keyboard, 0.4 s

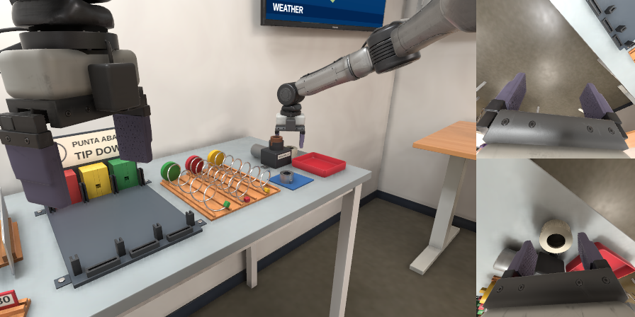R 174 297 972, 0 100 0, 99 0 -14, 71. L -135 97 254, 0 100 0, 35 0 94, 94. Base. Camera 343, -1 34 94, 100 2 0

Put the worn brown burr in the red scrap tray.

R> a33 r58 s49 e32 x18
